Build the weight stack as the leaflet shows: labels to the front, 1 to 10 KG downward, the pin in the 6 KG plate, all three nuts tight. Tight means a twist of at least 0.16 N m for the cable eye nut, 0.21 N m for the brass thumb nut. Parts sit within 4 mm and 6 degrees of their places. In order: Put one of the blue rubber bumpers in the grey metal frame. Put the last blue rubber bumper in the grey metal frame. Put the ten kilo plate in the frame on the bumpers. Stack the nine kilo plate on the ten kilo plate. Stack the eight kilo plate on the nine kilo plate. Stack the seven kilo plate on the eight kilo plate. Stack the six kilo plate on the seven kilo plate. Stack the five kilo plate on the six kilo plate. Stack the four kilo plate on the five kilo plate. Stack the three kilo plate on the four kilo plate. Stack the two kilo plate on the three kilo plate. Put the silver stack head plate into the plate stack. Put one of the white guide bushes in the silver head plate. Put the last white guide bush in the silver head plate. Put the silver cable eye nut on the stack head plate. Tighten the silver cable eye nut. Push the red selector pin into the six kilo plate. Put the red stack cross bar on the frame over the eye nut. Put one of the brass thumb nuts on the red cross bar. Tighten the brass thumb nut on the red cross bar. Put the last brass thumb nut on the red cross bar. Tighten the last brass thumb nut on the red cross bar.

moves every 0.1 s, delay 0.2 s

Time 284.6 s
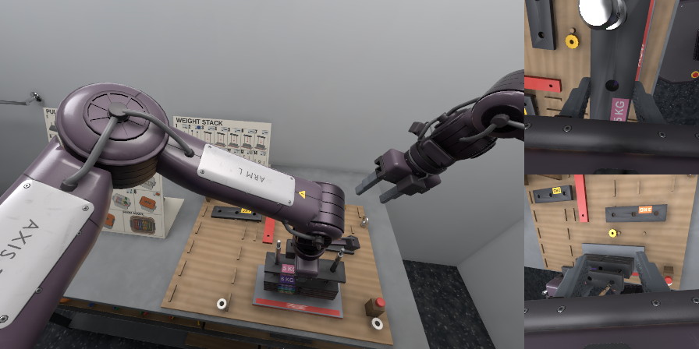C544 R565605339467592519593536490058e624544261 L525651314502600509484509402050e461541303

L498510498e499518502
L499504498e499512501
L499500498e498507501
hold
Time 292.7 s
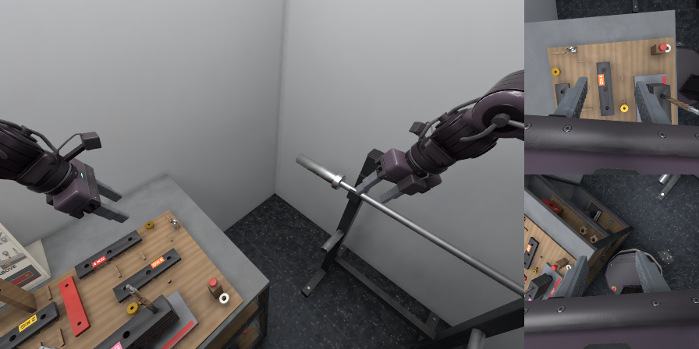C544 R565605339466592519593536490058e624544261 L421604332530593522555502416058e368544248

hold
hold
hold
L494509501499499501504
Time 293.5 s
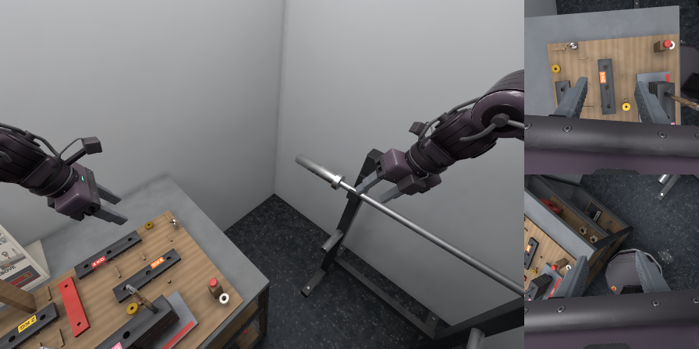C544 R565605340467592519593536490058e625544262 L418609333529593521555502417058e369545249

L465547508495497506500
L464548508496497506500e507502522
L464548507496497506500
L464547508495497506500
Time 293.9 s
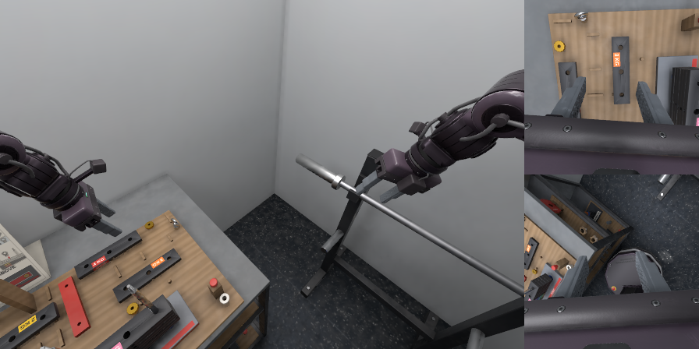C544 R565605340467592519593536490058e625544262 L404628337520597515559500419062e371547256

L465548508495496506500
L465547509496496506500
L465546508496497506500
L468543507496497506500
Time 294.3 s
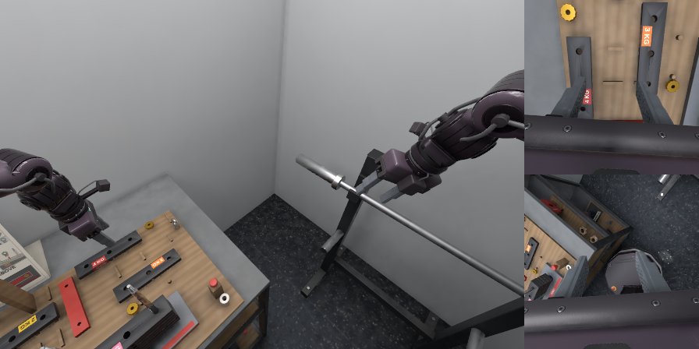C544 R565605339467592519593536490058e625544262 L386653342510599507564499423062e378553271

L471539507496497505500
L479529505497498504500
L487518503499499503500
L494508501
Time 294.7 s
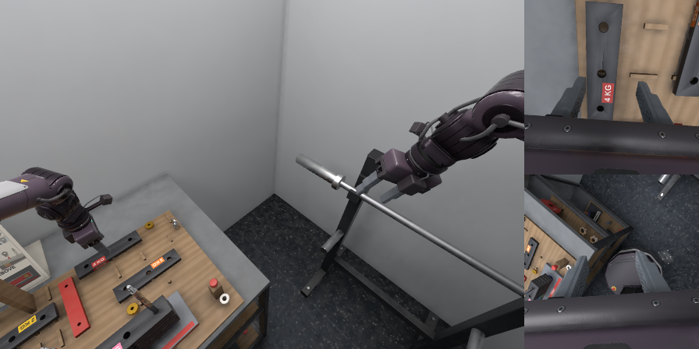C544 R565605339467592519593536490058e626544261 L372672345502600500567499426062e388563283

hold
hold
hold
L500508497
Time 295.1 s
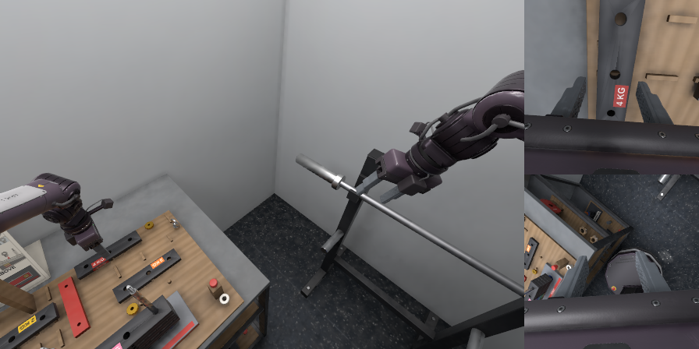C544 R565605339467592519593536490058e626544261 L369676346500600500567500426062e390566285

L500517495499499500500
L501517495
L501513497
L501511497
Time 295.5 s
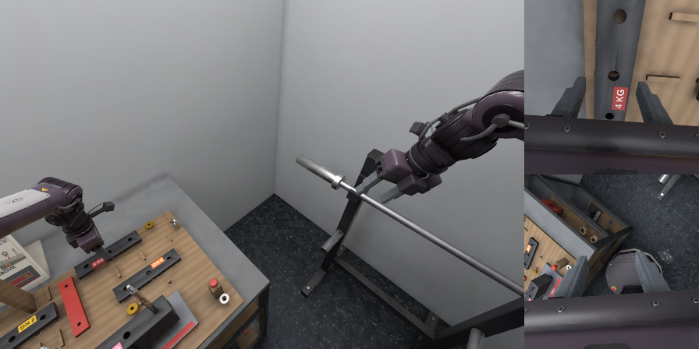C544 R565605339467592519593536490058e625544261 L369681345500600499568499426062e392570286

L501508498500500500460
L501504498500500500460
L500500499500500500460
hold
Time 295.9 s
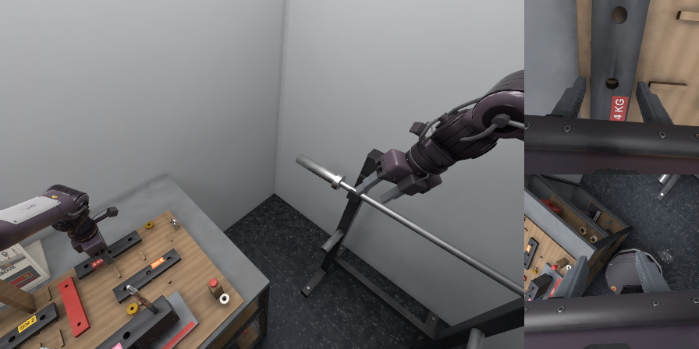C544 R565605339467592519593536490058e625544261 L369685345501600499568499427062e394573287

L500499498500500501460
L500499498500500501490
L501497498500500500490
L503488498500500500490
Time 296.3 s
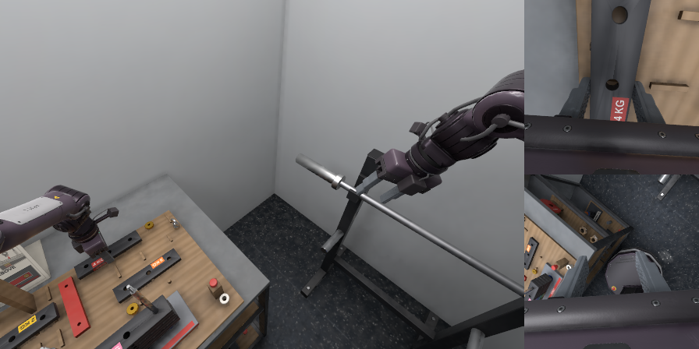C544 R565605339467592519593536490058e625544261 L369686345500600498568499426050e394573287

L508476497501501500500
L521463496501502500500
L534454492501503500500
L543453491501503499500
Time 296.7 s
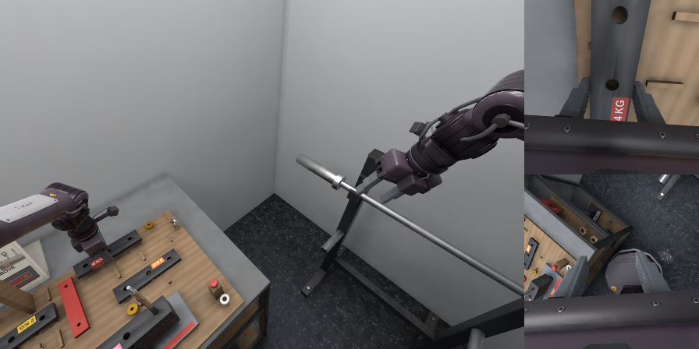C545 R566605339467592519593535490058e626544260 L372680343500600498567499426050e389565282

L546455491500503499500
L547457491500504499500e494478491
L547457492501504499500
L547457491500504500500
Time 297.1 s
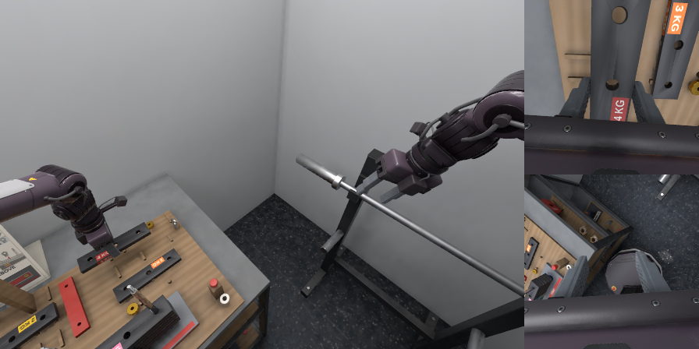C544 R565605339467592519593536490058e626544261 L390662340499600499563499423050e381554275

L547457490500504500500
L547456490501504499500
L546456491501504499500e507479506
L547457491500504499500e513471512
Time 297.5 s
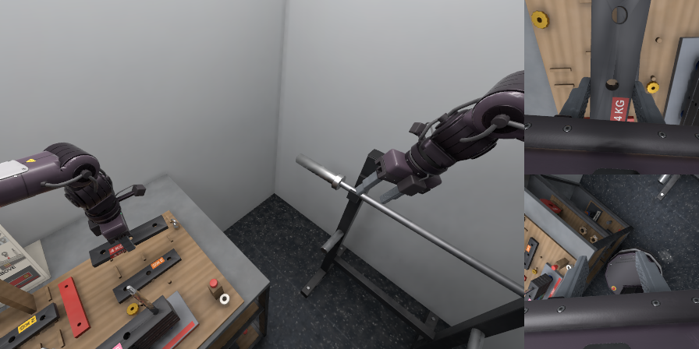C544 R565605339467592519593536490058e626544261 L410645335499600499558500419050e380548273

L547457490500504500500e516469513
L547457490500504500500e520465513
L546457490500504499500e523463511
L542459491500504499500e523466509
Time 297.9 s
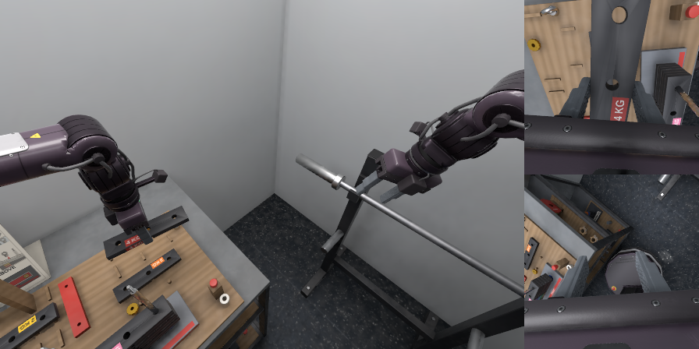C544 R565605339467592519593536490058e626544261 L428629332499600500554500416050e384538276

L538464491500504499500e523470508
L529472493e520475505
L519480495501502500500e514484503
L508489497e508493502
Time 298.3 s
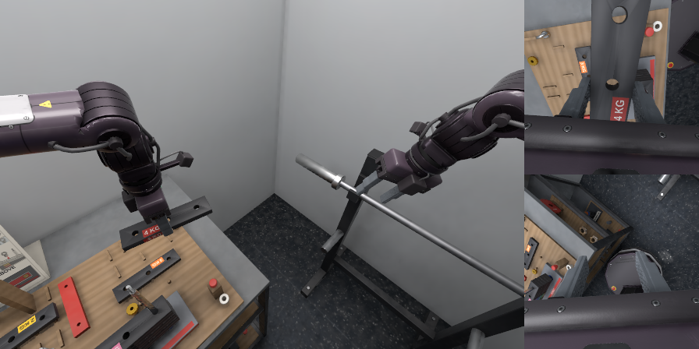C544 R565605339467592519593536490058e625544261 L447612327500600500548500412050e394521280

L502495499500500499500e503498502
Le502499501
L499496499
hold
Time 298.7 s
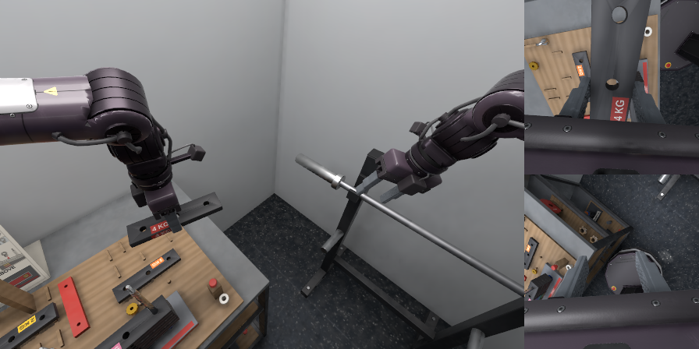C544 R565605339467592519593536490058e625544261 L451609327500600500547500412050e396519280

hold
hold
B498503505
B493511518
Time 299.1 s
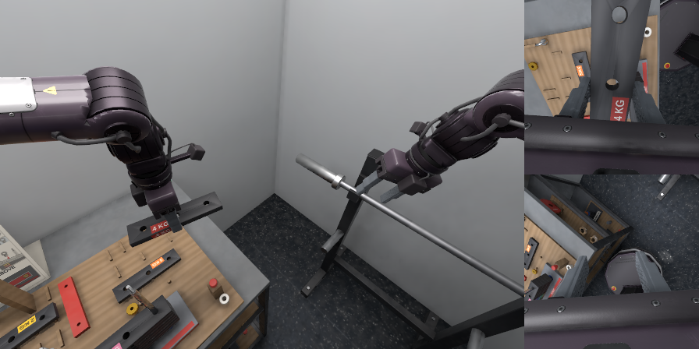C544 R565605339467592519593536490058e625544261 L451608327500600500548500412050e396519280

B485521535
B479528550
B475533558
B475534558
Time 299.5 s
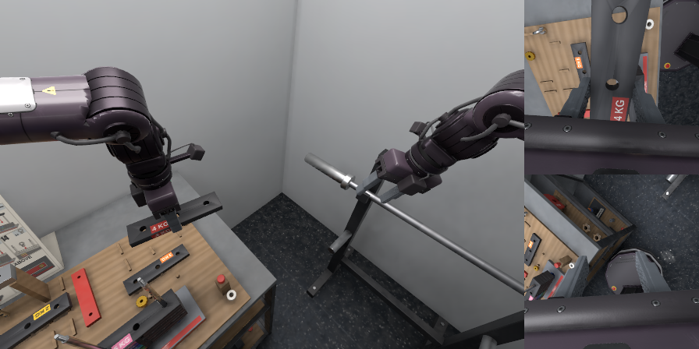C545 R564606338466592519593536490058e619544261 L449608326499600499547500412050e389519273

B478530550
B484521537
B492510519
hold
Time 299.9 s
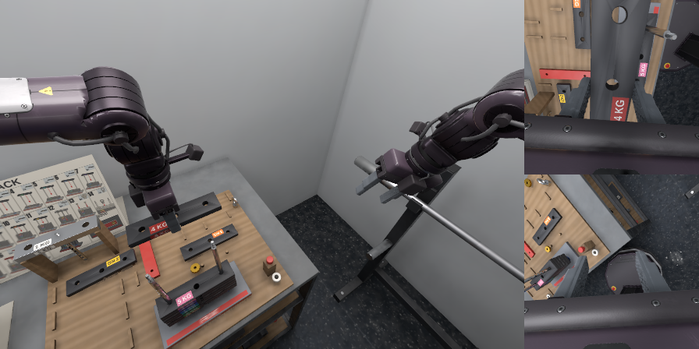C544 R566604339467593519593535490058e628544262 L451608327501600500548500412050e399519280

hold
hold
hold
hold
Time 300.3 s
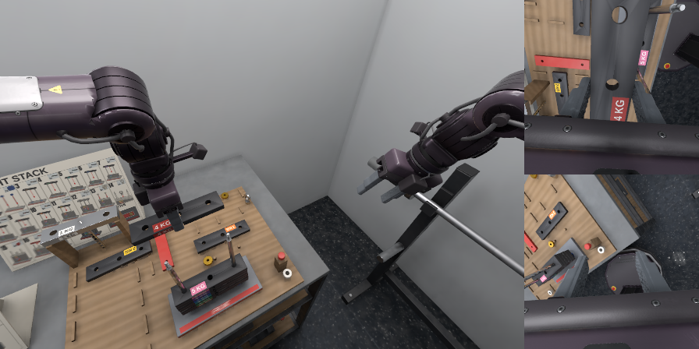C545 R565606340466592518593536489058e624544261 L451608327499600499547500412050e395519280

hold
hold
hold
hold
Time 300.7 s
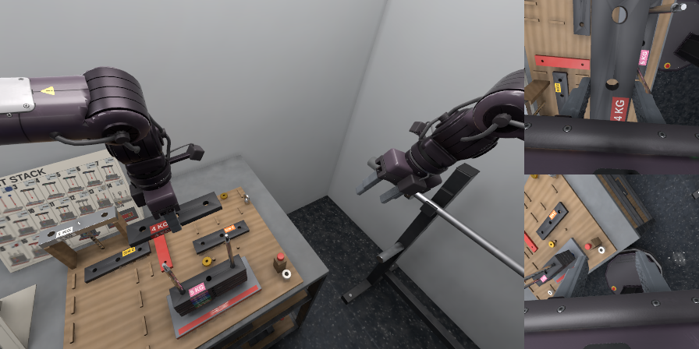C544 R565604339467592519593536490058e626544261 L451608326500600500548500412050e396519280

L502497498
L506499490
L513502481
L520506473
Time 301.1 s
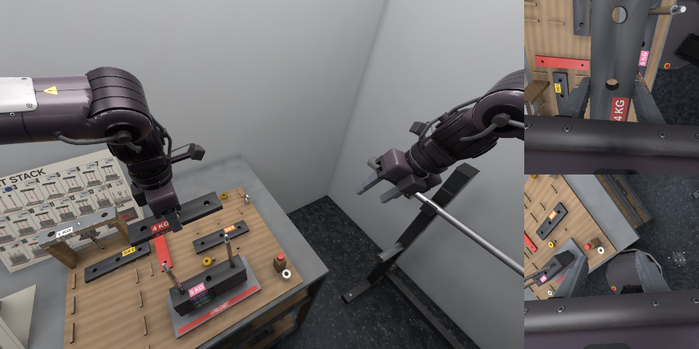C545 R565605339466592519593536490058e625544261 L451609326499600500548500412050e396519280

L524507471500501499500
L520506476
L514503483500501500500
L506500491
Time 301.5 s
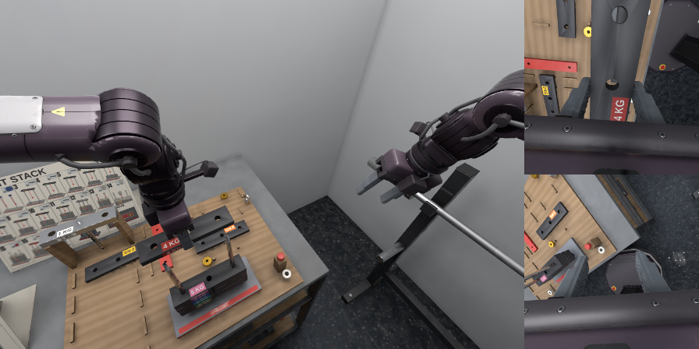C544 R565605339467592519593536490058e625544261 L460613315500600500547500412050e398521283

L501497496
hold
hold
hold
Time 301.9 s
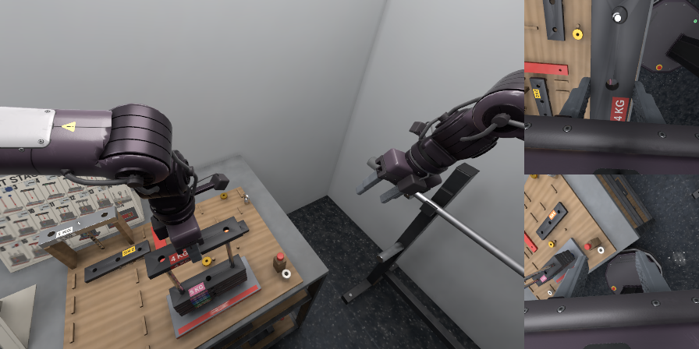C544 R565605339467592519593536490058e625544261 L463614312500600500547500412050e399521283

hold
L499497499
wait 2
L499496498
hold
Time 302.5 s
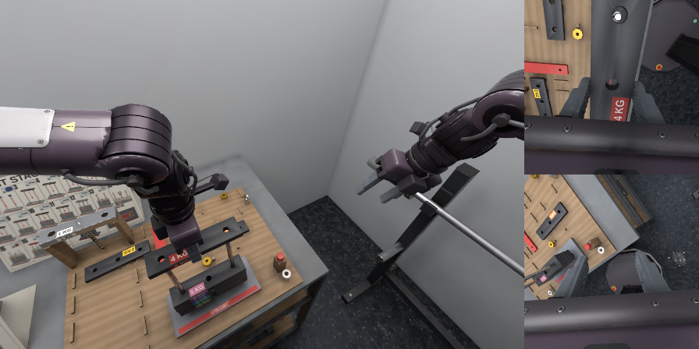C544 R565605339467592519593536490058e625544261 L463614312500600500547500412050e399521283

hold
L499502498e502500501
L498509497e502503503
L498512498e502506505
L499511499e502506505
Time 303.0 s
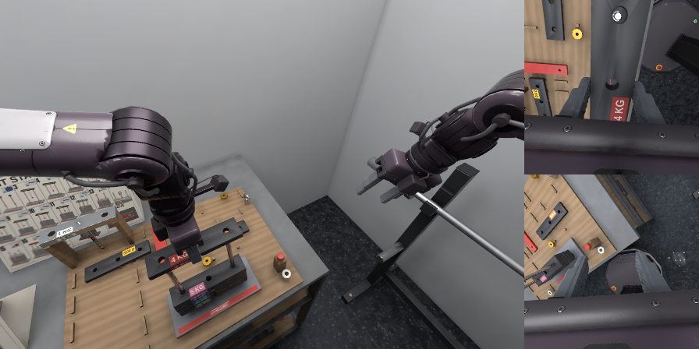C544 R565605339467592519593536490058e625544261 L463616312500600500547500412050e399521284

L499509498e502505504
L499505498e502504503
L500505498e502503503
L500507498
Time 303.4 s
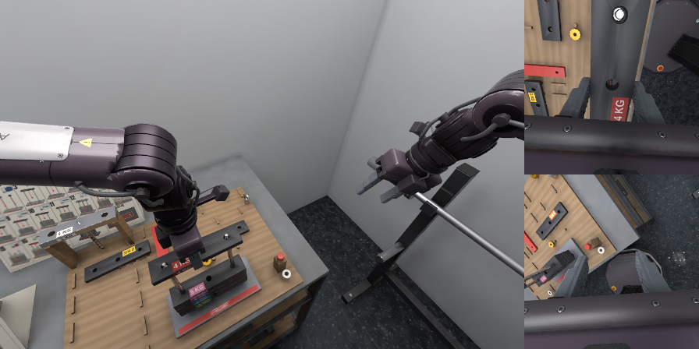C544 R565605339467592519593536490058e625544261 L462622312499600500547500412050e399524286

L499514498501499500500
L499521499503500501500
L499529499505500502500
L499534499506500503500e514517516
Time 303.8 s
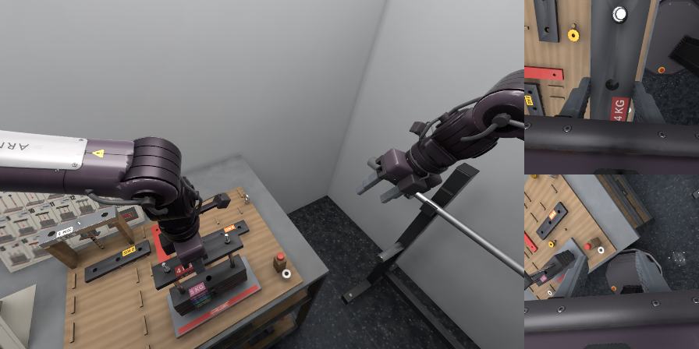C544 R565605339467592519593536490058e625544261 L462630312499600502547502412050e400528289

L500537498504500502500e514519516
L500536498e510523513
L499529498e503525508
L499520498e498524504
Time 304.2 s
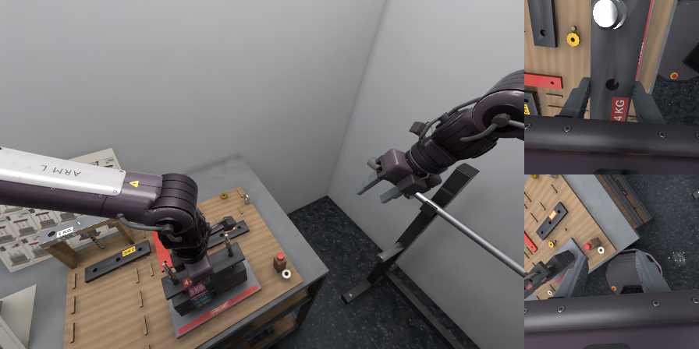C544 R565605339467592519593536490058e625544261 L462646312495600507547509412050e405534294

L499512498
L499506498
L500501499
hold
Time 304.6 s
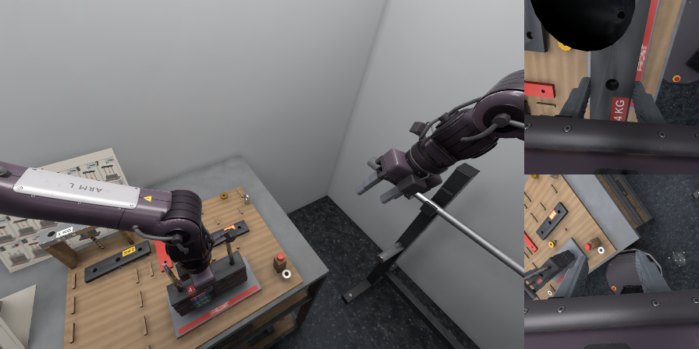C544 R565605339467592519593536490058e625544261 L462656312496600507547508412050e405544296

hold
L499496498
L499499498501500500510
L499499498501500500508
L499498498500500500500
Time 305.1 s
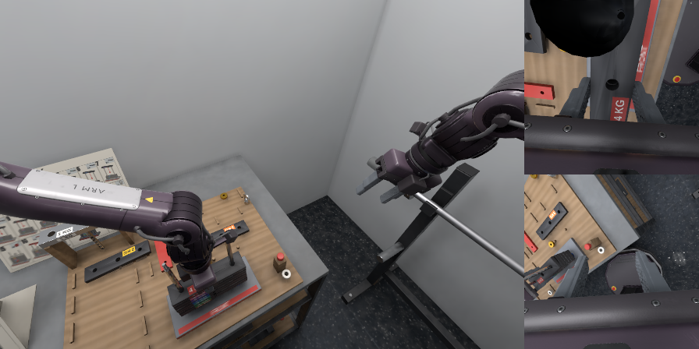C544 R565605339466592519593536490058e625544261 L462656312496600507547508412050e405545297

hold
hold
L499499499
L499498499
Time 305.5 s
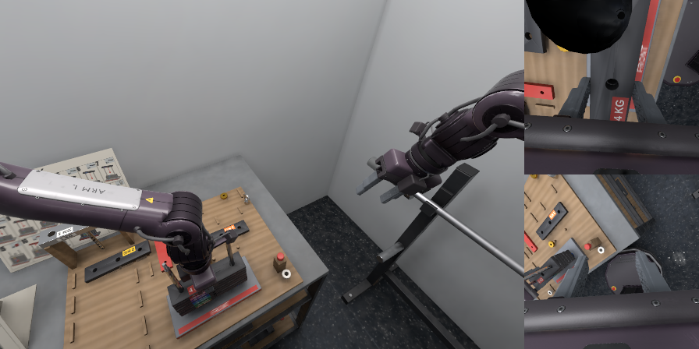C544 R565605339467592519593536490058e625544261 L462656312496600507547509412058e405545297

L499489499
L499478501500500500504
L499473514
L498475528499500500500
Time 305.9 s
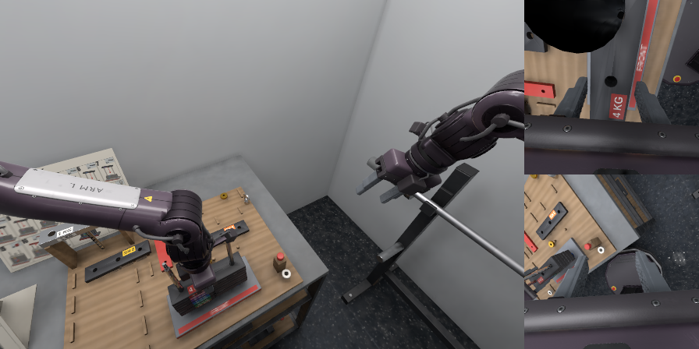C544 R565605339467592519593536490058e625544261 L462653312496600507547509412058e404542296

L499488542498500500500e513493506
L499505551497500500500e522503513
L499521551497500500500e527515517
L499532546497500500500e530524518
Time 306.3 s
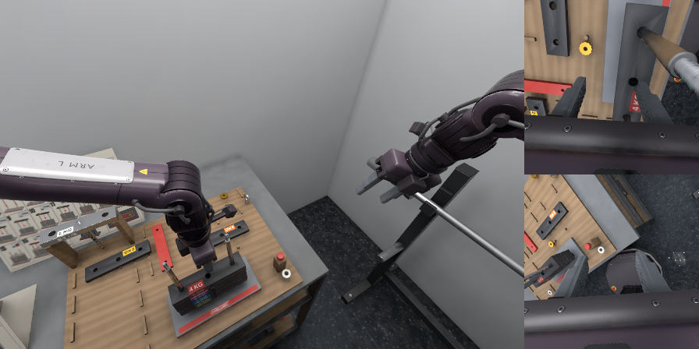C544 R565605340467592519593536490058e625544262 L463645328496600505547507412062e409539298

L499538541498500500500e533529517
L499541536499500500500
L499540532499500499500e532540511
L499537527499500499500e531541506
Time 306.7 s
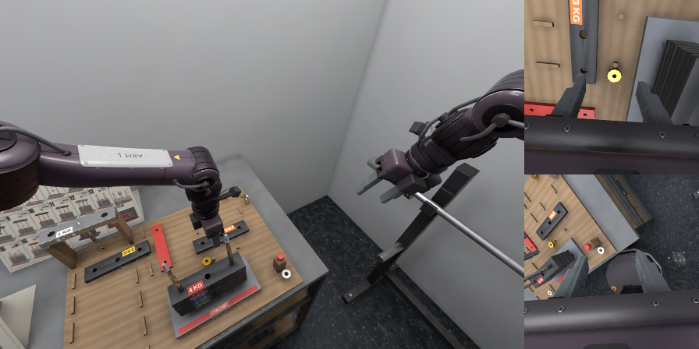C544 R565605339467592519593536490058e625544261 L463660348495600500547502412062e423551304

L499528519499500500500e529535503
L499519512e522527500
L499509505
hold
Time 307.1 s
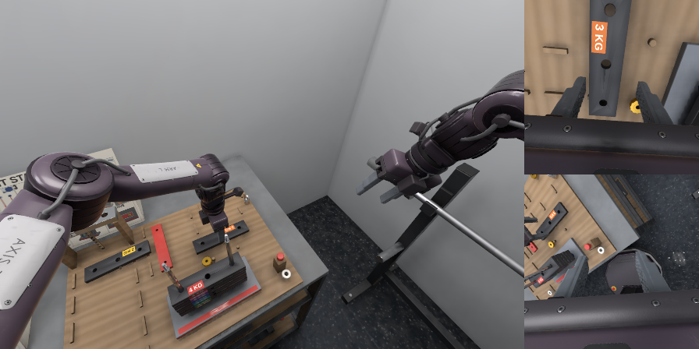C544 R565605339467592519593536490058e625544261 L463673358496600497547500412062e432563306

hold
hold
L499500498
hold
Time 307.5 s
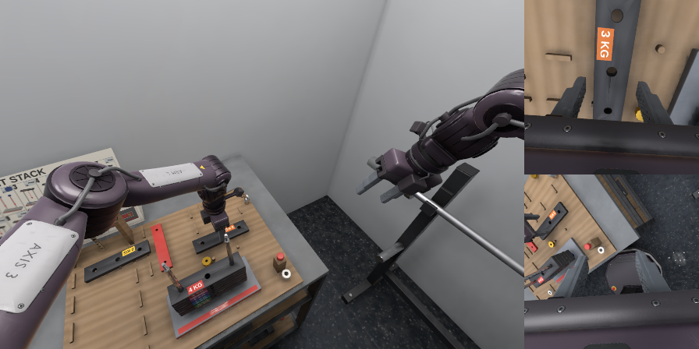C544 R565605339467592519593536490058e625544261 L463676360496600498547500412062e434566306

L498500498
L498501498
hold
hold
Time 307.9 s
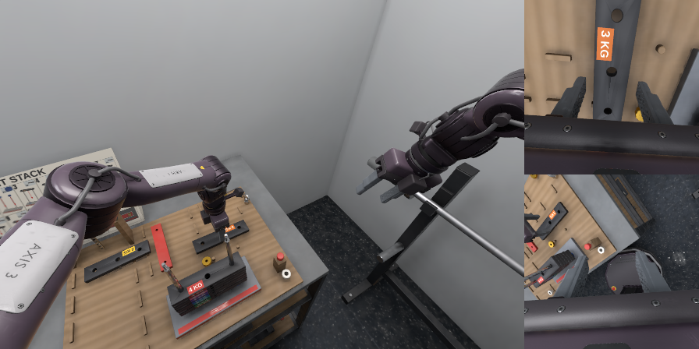C544 R565605339466592519593536490058e625544261 L463676360496600498547500412062e434566306

hold
L499507499
L499515499
L499516498500501500500
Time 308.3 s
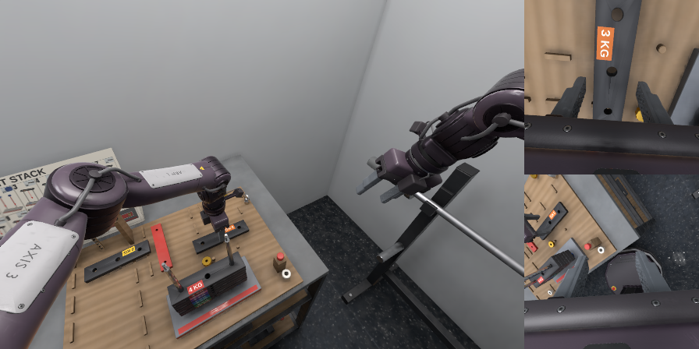C544 R565605339467592519593536490058e625544261 L463678360496600498547500412062e435568306

L498513498
L498510498500500500500
L498508498500500500460e510515497
L499504498500500500460
